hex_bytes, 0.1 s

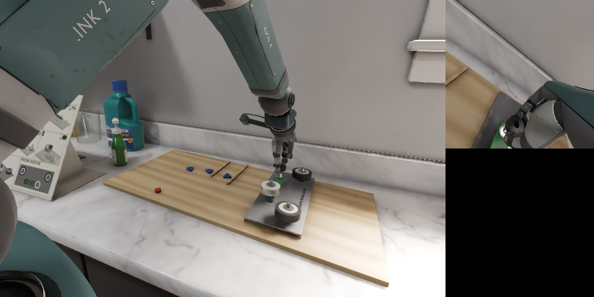R 180 277 639, 0 100 0, 61 0 79, 14, tips 15 27 124, 16 66 126, 6 45 64. Base. Camera 362, 1 34 94, 100 -3 0

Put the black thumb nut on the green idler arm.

8027FA814800800800FFF800800800800800800800800800800800800
